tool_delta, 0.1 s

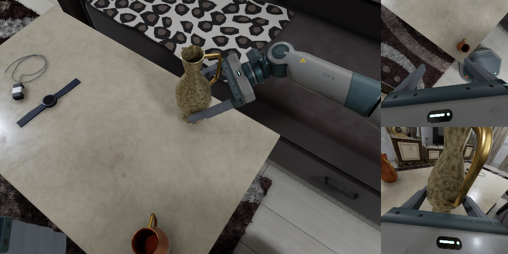R -20 592 380, -91 34 -24, -26 0 97, 100. L -236 338 5, 0 100 0, 99 0 17, 128. Camera 1206, -2 89 45, 100 2 0

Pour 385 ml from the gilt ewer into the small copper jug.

R502500498500500500490 L499500500500500500500
